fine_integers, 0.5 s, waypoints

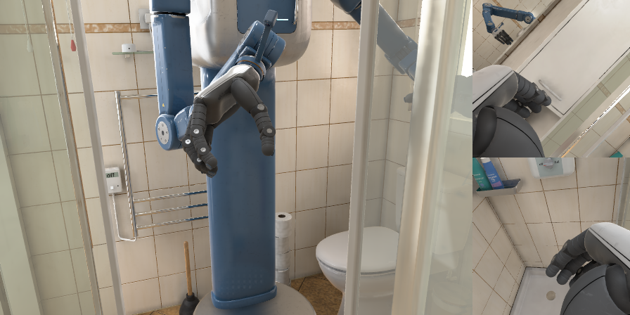R 585 -214 1157, 69 6 -72, -7 -99 -16, 81, tips 21 15 177, 30 117 178, 6 117 178, -18 118 173, -39 126 155. L 550 269 1229, 24 -97 -5, -95 -23 -20, 136, tips 21 15 175, 30 -148 177, 6 -149 178, -18 -150 173, -40 -147 146. Camera 1148 -381 1314, -93 27 -27, 29 96 -4
58479,-21414,115730,-28028,1892,-11174,8077,2140,1523,17660,2973,11737,17830,575,11723,17792,-1765,11803,17264,-3917,12612,15508,54988,26888,122880,13440,-12904,15028,13630,2132,1543,17530,2994,-14843,17698,564,-14896,17792,-1783,-14992,17261,-3989,-14701,14587

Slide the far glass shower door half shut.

66797,-14505,113730,-27849,-2460,-10873,6475,2142,2391,17660,2972,10954,17831,576,10993,17795,-1765,11038,17266,-3903,11359,15511,55007,26931,122830,13439,-12901,15026,13630,2132,1543,17530,2994,-14843,17698,564,-14896,17792,-1783,-14992,17261,-3989,-14701,14587
